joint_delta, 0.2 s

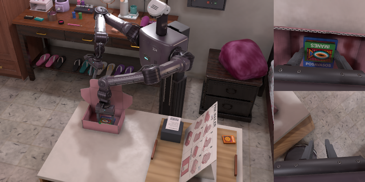R joints 141 75 -136 137 -77 -6 -32, 399 -302 135, 31 -7 -95, -1 -100 7, 30. L joints 101 5 -118 73 -68 13 14, 550 30 35, 7 6 -100, 58 -82 0, 79. Torso joints 730. Base. Camera 1388 1216 1450, -53 -57 -63, -74 67 1

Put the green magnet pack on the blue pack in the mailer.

R501501500501499500501500 L499500500501501500500519 B500500500
